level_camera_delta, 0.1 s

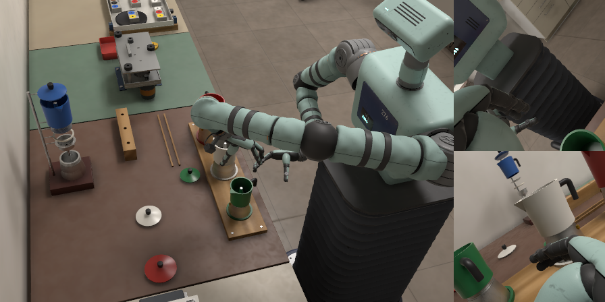R 182 1096 1009, -41 23 -88, -90 0 43, 81, tips 13 -12 103, 18 90 104, 4 91 105. L 80 952 916, 0 100 1, -99 0 -12, 81, tips 13 13 102, 18 -91 104, 3 -92 104. Base. Camera 1177, 3 70 71, 100 -4 0

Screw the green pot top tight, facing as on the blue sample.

R503501499497499501500t500503501i500498501m500498501 L501501500500492500500t500501499i500499500m500499499 B500500500
